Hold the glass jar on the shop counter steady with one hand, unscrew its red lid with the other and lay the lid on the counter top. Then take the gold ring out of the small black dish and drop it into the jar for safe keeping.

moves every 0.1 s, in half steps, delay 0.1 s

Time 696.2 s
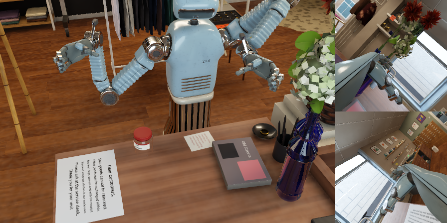C538 R417644517563498423423488437108t516523626i525655627m507655627r489656622l472656603e425726576 L575653495429506430431516571108t516477626i525345627m507345627r489344622l472344603e623616593

hold
R500496500 L500496500
R499486502e496488516 L499486502e499486502
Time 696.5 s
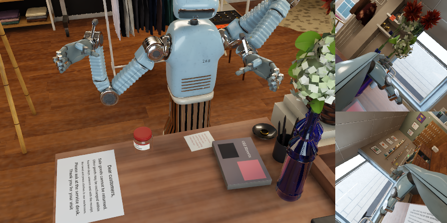C538 R417644517563498423423488437108t516523626i525655627m507655627r489656622l472656603e425726576 L575653495429506430431516571108t516477626i525345627m507345627r489344622l472344603e623616593

R499472502e497474525 L501472503e501474503
R500460504e497462525 L501460503e501464503
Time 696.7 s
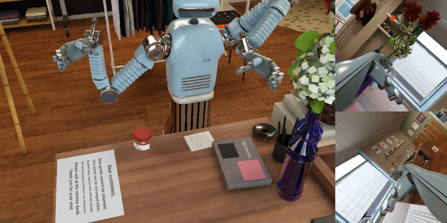C538 R416641517563498423423488437108t516523626i525655627m507655627r489656622l472656603e424722579 L575650495429506430431516571108t516477626i525345627m507345627r489344622l472344603e623613594

R501452503e492454520 L501452503e502458507
R502448501e489448517 L500448500e501458509
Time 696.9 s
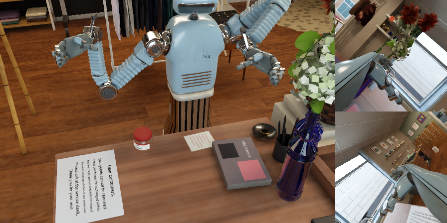C538 R417635518563498423423488437108t516523626i525655627m507655627r489656622l472656603e423717581 L575645496429506430431516571108t516477626i525345627m507345627r489344622l472344603e623608594

R500452500e492454514 L500452500e500460504
R500456500e496458511 L500456500e501460503
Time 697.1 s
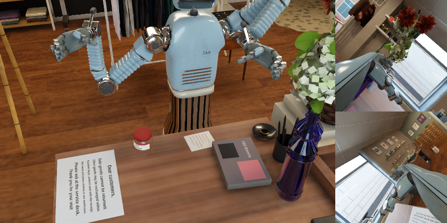C538 R417630518563498423423488437108t516523626i525655627m507655627r489656622l472656603e422711583 L575639496429506430431516571108t516477626i525345627m507345627r489344622l472344603e623604595

R500458500e498460510 L502458501e499460502
R500458500e500460511 L502458501e500460500
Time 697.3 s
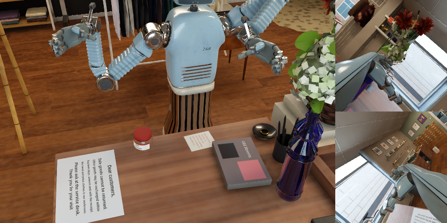C538 R416626518563498423423488437108t516523626i525655627m507655627r489656622l472656603e422709583 L575635496429506430431516571108t516477626i525345627m507345627r489344622l472344603e624601595

R500458500e500458511 L500458500e500460500
R502460501e500460511 L500460500e500460500
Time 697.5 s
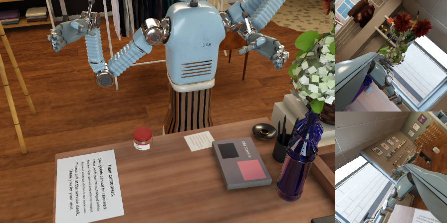C538 R416621518563498423423488437108t516523626i525655627m507655627r489656622l472656603e422704584 L575631496429506430431516571108t516477626i525345627m507345627r489344622l472344603e624597596

R502460501e498460510 L500460500e500460500
R501460498e498460510 L500460500e500460500
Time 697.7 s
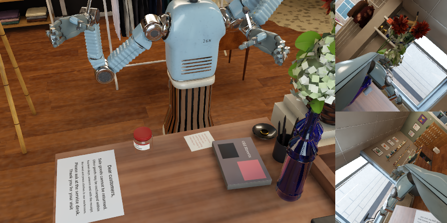C538 R417617518563498423423488437108t516523626i525655627m507655627r489656622l472656603e422699586 L575626496429506430431516571108t516477626i525345627m507345627r489344622l472344603e624592596

R500460500e500460511 L500462500e501462498
R500462500e500462511 L500462500e501462498
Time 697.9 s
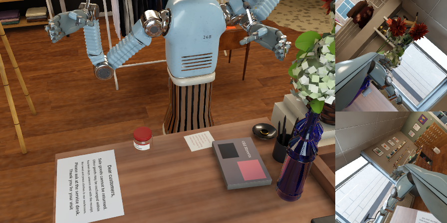C538 R417612517563498423423488437108t516523626i525655627m507655627r489656622l472656603e421693587 L575621496429506430431516571108t516477626i525345627m507345627r489344622l472344603e624586596

R502468501e504466512 L502466501e500462496
R502478501e508476514 L502478501e499470491
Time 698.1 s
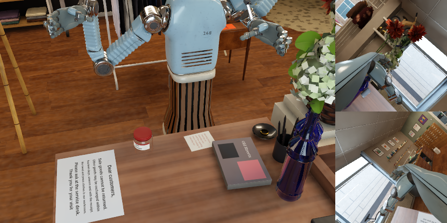C538 R417609517563498423423488437108t516523626i525655627m507655627r489656622l472656603e421690588 L575618496429506430431516571108t516477626i525345627m507345627r489344622l472344603e624584595

R500490500e504488512
hold
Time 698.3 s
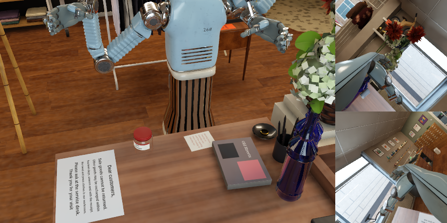C538 R417607517563498423423488437108t516523626i525655627m507655627r489656622l472656603e422687590 L575616496429506430431516571108t516477626i525345627m507345627r489344622l472344603e624580594

hold
hold
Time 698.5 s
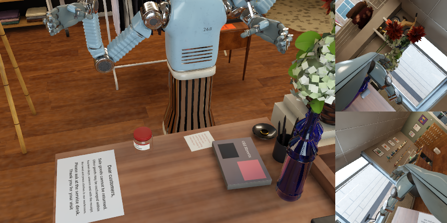C538 R417607517563498423423488437108t516523626i525655627m507655627r489656622l472656603e422687590 L575616495429506430431516571108t516477626i525345627m507345627r489344622l472344603e624580594

hold
R504512489503500503500t500505500i500495500m500495500r500495500l500497502 L518504514504516500500t500496500i500504500m500504500r500504500l500502502e551532546
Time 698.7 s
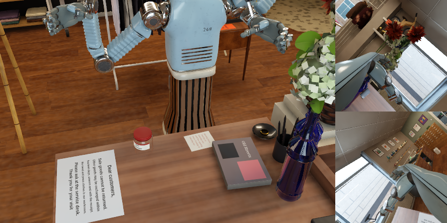C538 R416607517563498423423488437108t516523626i525655627m507655627r489656622l472656603e422687590 L575616496429506430431516571108t516477626i525345627m507345627r489344622l472344603e624580594

R508528473509500506500 L537508527507530498500t500497501i500503501m500501500e591564591
R515536467512502509500t500505500i500495500m500495500r500495500l500497502 L553512540508534497500t500497500i500503500m500503500e595584614
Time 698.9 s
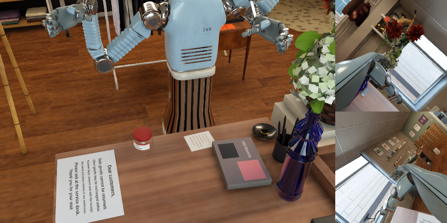C538 R416609515563501423423488437108t516526627i525652627m507652627r489653622l472654605e422688590 L576617497424508436437514576108t516475626i525347627m507347627r489346622l472345604e628582598

R517544462513502510500t500504501i500495500m500495500r500495500l500497501 L559512547508532497500t500496501i500503501e583602623
R511554455517502511500t500503502i500499500m500499500 L558514549510530497500t500499500i500501500
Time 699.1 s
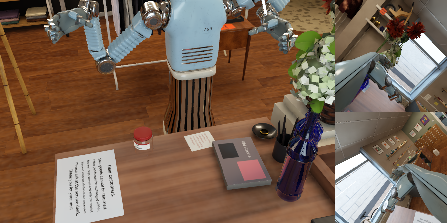C538 R419614511563507422423488437105t516528626i525649627m506650627r489650622l472652605e423689590 L582618502416510446447513584108t516474627i525348628m507348627r489348622l472346605e638591610

R506560451519502512500t500505500i500496501m500498500 L559516547508530497500t500498500i500502500m500502500
R509562450519504512500t500501501i500499500 L565520549505528498500t500502499i500499499m500501500
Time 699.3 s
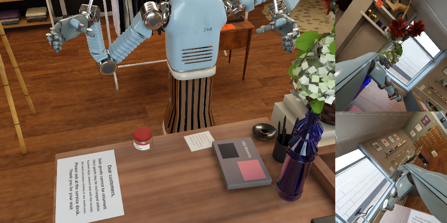C538 R420622504562516423424490436100t516531628i525648628m506648627r489647622l472650606e425691591 L590620509410513459460510591106t516472627i525350628m506349627r489348622l472346605e648611629

R513562449519504512500t500503500i500498500 L567534548505524498500t500499500i500501500m500501500
R513562451519502512500t500499501m500499500 L544562536505520498500t500501500i500499500m500499500e507614542
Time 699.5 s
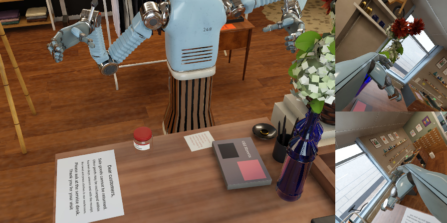C538 R421630499560525424423490437098t516532628i525646628m506647627r489647622l472650606e426692590 L597624515407515468469508595107t516473627i525350628m506349627r489348622l472346605e649623637

R510562452518502514500t500501501e502500501 L506586522505518498500t500501500i500499500e505620515
R510564452520502514500e503502493 L467594508505516498500e504596491
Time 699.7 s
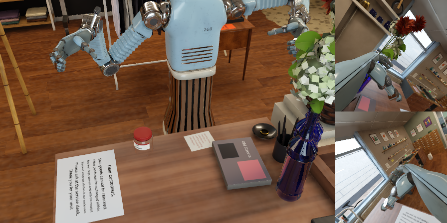C538 R423637494558533425423491436098t516532629i525646628m506647627r489647622l472650606e426692590 L598633518405516474475507597107t516473627i525349628m506349627r489348622l472346605e650637639

R512564453521502512500t500499500i500501500e503502486 L442588501505514498500
R515566456521504512500t500499500e503500486 L430580498503512499500
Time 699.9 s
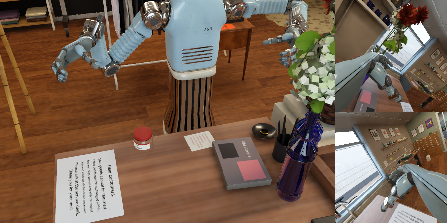C538 R423643490556539427423492436097t516532629i525646628m506647627r489647622l472650606e427692590 L594641519404516479480505598108t516473627i525349628m506349627r489348622l472346605e650642638

R519566458520504514500e501500486 L426574497503512499500
R523564462520502514500 L427574495503510497500
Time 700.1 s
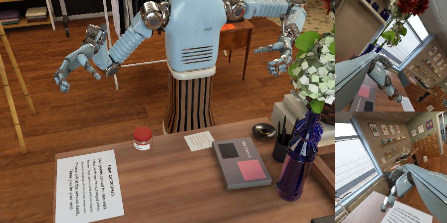C538 R425651485553548430423493437099t516531629i525646628m506647627r489647622l472650606e427692588 L586650519403516484484505599108t516473627i525349628m506349627r489348622l472346605e650646634

R529564464522502515500 L428574493503508497500
R534564468524502516500 L426572492503508497500
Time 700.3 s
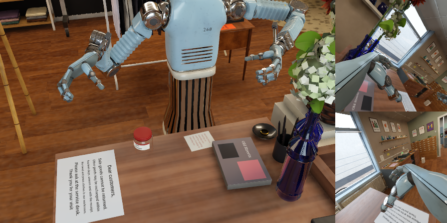C538 R429660480548558435423494437099t516531629i525646628m506647627r489647622l472650606e427692585 L575660518402517489489504599108t516473627i525349628m506349627r489348622l472346605e651650625

R538564474524502516500 L425572490503508497500e506498419
R541560482522502515500 L425572488503506499500e500506412
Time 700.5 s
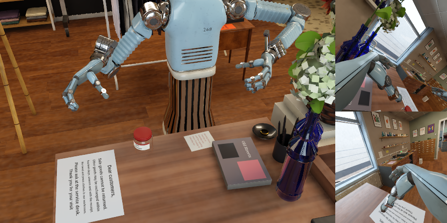C538 R432666478545565439422494437099t516531629i525646628m506647627r489647622l472650606e427692584 L568666517402518492492503600108t516473627i525349628m506349627r489348622l472346605e652650622

R546556488522502515500 L426572486503506499500e493512407
R551550496524502516500 L427570484503504497500e485520406
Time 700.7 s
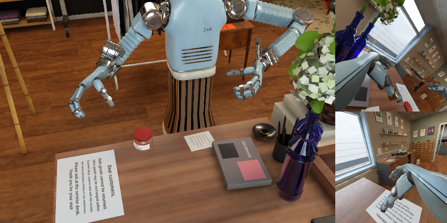C538 R436673476540572444422495438099t516531629i525646628m506647627r489647622l472650606e428692581 L559674516402517494495503600108t516473627i525349628m506349627r489348622l472346605e652652612

R552548503525502514500 L425570484503504497500e476524403
R553542512525502514500 L422570480503504497500e466528401
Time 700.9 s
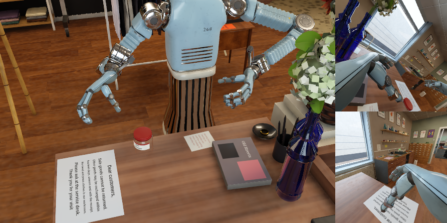C538 R442679476535580450421496438099t516531629i525646628m506647627r489647622l472650606e429692578 L551681514402518496496502600108t516473627i525349628m506349627r489348622l472346605e650655601

R555538519524500516500 L421566478503504497500e456532403
R554534526524500516500 L419562477e448534409
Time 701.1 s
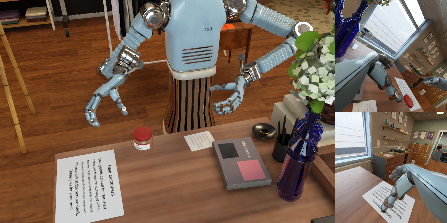C538 R447684478529586457421497439099t516531629i525646628m506647627r489647622l472650606e430692574 L542689511402518498498501600108t516473627i525349628m506349627r489348622l472346605e646659591

R551532529525502514500 L421558476503502499500e442530413
R539522522520500510500 L439544480501502498500e452522436
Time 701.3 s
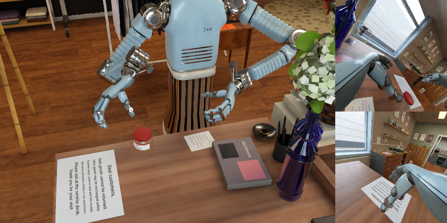C538 R453688482523591465421497439099t516531629i525646628m506647627r489647622l472650606e431691570 L533696509402518499499501600108t516473627i525349628m506349627r489348622l472346605e640663581

R526514515514500508500 L458528486
R522510515510500506500 L468520489
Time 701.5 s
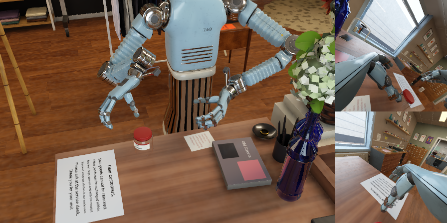C538 R457691484519594472420498440099t516531629i525646628m506647627r489647622l472650606e434691565 L526701506402519500500501600108t516473627i525349628m506349627r489348622l472346605e633667572

R524508509507498505500e549534489 L469520492e471510469
R522510509509498506500e630586503 L468522489e469504464
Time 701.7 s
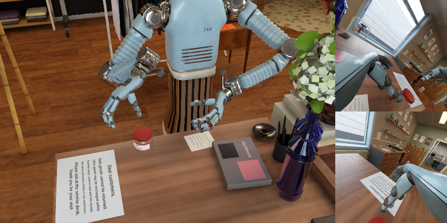C538 R459691486517595473420497439099t516531629i525646628m506647627r489647622l472650606e434691564 L523702506402519500500501600108t516473627i525349628m506349627r489348622l472346605e631668570

R529522520516502508500e689598512 L452532481e453518462
R541534531521504512500e680568517 L432544476500502500500
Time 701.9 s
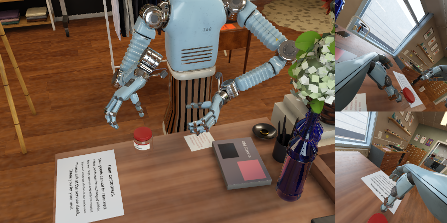C538 R462694488515597479421499439099t516531629i525646628m506647627r489647622l472650606e458705565 L517706503402519500500501600108t516473627i525349628m506349627r489348622l472346605e625671564

R546540535524504516500e633536522 L419554477
R542542536524502516500e591520525 L414556479
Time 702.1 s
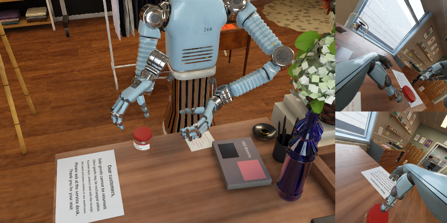C538 R467698492509599488420500440099t516531629i525646628m506647627r489647622l472650606e473709567 L508712500402518501501501600108t516473627i525349628m506349627r489348622l472346605e616676561

R531546531520502514500e553514529 L416554484
R518548524515502510500 L425552490
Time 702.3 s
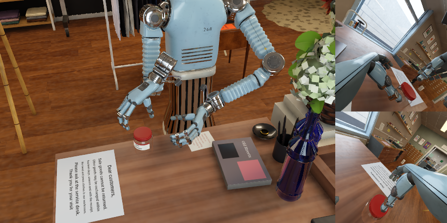C538 R470702495504600494419500441099t516531629i525646628m506647627r489647622l472650606e478710568 L501717499402518501502501600108t516473627i525349628m506349627r489348622l472346605e611679560

R509544514509500506500 L439544496
R504538506504500501500 L453534499
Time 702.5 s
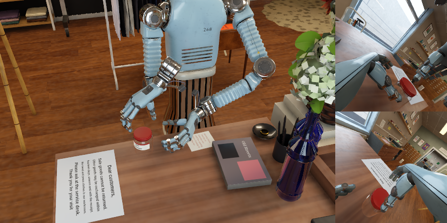C538 R471707498500600499419500441099t516531629i525646628m506647627r489647622l472650606e480711572 L493722498402518501502501600108t516473627i525349628m506349627r489348622l472346605e602684559

R502524501 L473520502
L491508501
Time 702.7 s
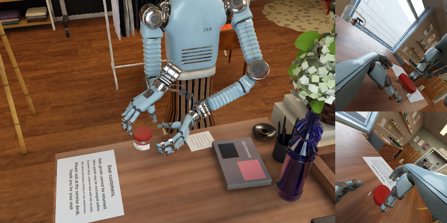C538 R471711498500600500419500441099t516531629i525646628m506647627r489647622l472650606e480712575 L488725498402518501501501600108t516473627i525349628m506349627r489348622l472346605e596687559

hold
hold
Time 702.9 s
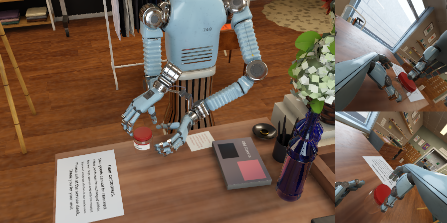C538 R472711498500600500419500441099t516531629i525646628m506647627r489647622l472650606e480712576 L488726498402519501501501600108t516473627i525349628m506349627r489348622l472346605e594688559

R503516503 L476508501
R506532507 L451516504503500499500t500496500i500505500m500505500r500505500l500503501
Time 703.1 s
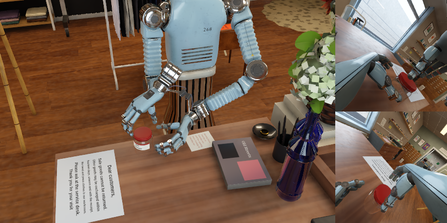C538 R472713498500600500419500441099t516531629i525646628m506647627r489647622l472650606e480712577 L486727498402519501501501600108t516473627i525349628m506349627r489348622l472346605e593688559

R503540508 L437520508l500504501
R503538503 L435522507t500496501
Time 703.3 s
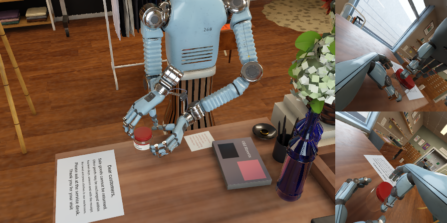C538 R472717499500600500419500441099t516531629i525646628m506647627r489647622l472650606e480713580 L479729498402519501501500600102t516471627i525353628m506352627r489352622l472350606e586690559

R502532501 L447520505i500502500m500502500
R500524500 L462514504t500498502i500501500m500501500
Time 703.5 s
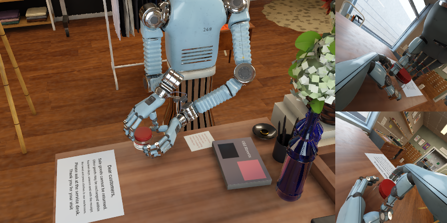C538 R472721499500600500419500441098t516532629i525646628m506647627r489647622l472650606e480713583 L473731499402519501501499600099t516469627i525354628m506354627r489353622l472350606e579692560

R502512501 L480506503t500498502i500500499
Lt500497501i500499500
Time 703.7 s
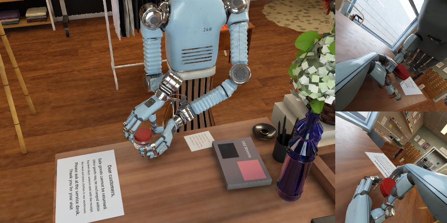C538 R472722499500600500419500441095t515535629i525646628m506647627r489647622l472650606e480714584 L471732499402519501501500600098t516469629i525354627m506354627r489353622l472350606e577692560

Rt501506498i500489500m500488500r500488500l500488500 Lt500500499i500512500m500512500r500512500l500512500
Rt501508498
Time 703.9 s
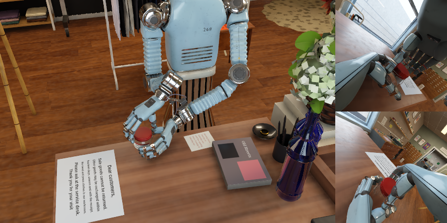C538 R472722499500600500419500441090t515537630i525644628m506644627r489644622l472647607e480714584 L471732499402518501501500600095t515468629i525357627m506357627r489356622l472354607e577692560

R503504503502500501500i500489500m500488500r500488500l500489499 Li500512500m500512500r500512500l500511499
Rt501500499i500489500m500488500r500488500l500489499 Lt501499501i500499500m500499500
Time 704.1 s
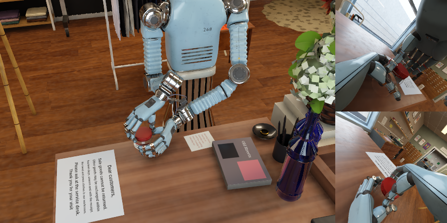C538 R472722499500600500419500441078t516542628i525636628m506637627r489635622l472637606e480714584 L470732499402519501501500600087t516469628i525366627m506365627r489364622l472363606e576692560

R502500501t501501500i500499500m500498500r500496500l500497500 Lt501494501i500500501m500499500r500501500l500502500
Rt501508501i500496501m500497500 Lt500488501i500504501m500501500r500501500
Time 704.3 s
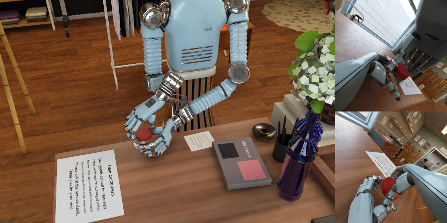C538 R472722499500600500419500441077t516541628i525633627m506635627r489629622l472632606e480714584 L470732499402519501501500600087t516468628i525365628m506365627r489366622l472365606e576692560

Rt501516501i499493501m500496500r500503500 Lt500483501i499511501m500505500r500503500
Rt500517501i499488501m500493500r500499500 Lt500484501m500506500
